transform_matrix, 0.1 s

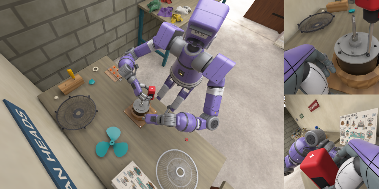R 364 -28 290, -54 69 -48, 78 63 2, 36, tips 14 19 125, 20 70 125, 4 71 125, -12 72 122. L 426 61 134, -26 -11 -96, -61 79 8, 46, tips 15 -16 124, 24 -77 126, 6 -77 126, -10 -40 66. Base. Camera 760 199 1040, -41 -30 -86, -69 72 8
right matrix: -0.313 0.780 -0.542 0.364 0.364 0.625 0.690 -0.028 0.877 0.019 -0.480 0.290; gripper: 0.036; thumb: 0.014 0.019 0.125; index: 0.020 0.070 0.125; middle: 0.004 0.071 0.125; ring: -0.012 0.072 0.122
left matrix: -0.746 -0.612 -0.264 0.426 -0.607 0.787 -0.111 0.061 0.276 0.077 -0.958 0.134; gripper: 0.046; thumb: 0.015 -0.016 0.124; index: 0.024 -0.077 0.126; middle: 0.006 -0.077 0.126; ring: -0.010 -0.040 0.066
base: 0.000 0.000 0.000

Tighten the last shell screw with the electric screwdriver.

right matrix: -0.311 0.780 -0.543 0.363 0.365 0.626 0.689 -0.029 0.877 0.016 -0.480 0.288; gripper: 0.021; thumb: 0.017 0.052 0.115; index: 0.020 0.051 0.120; middle: 0.005 0.061 0.122; ring: -0.012 0.068 0.121
left matrix: -0.745 -0.612 -0.264 0.426 -0.607 0.787 -0.111 0.061 0.276 0.077 -0.958 0.134; ring: -0.010 -0.040 0.065
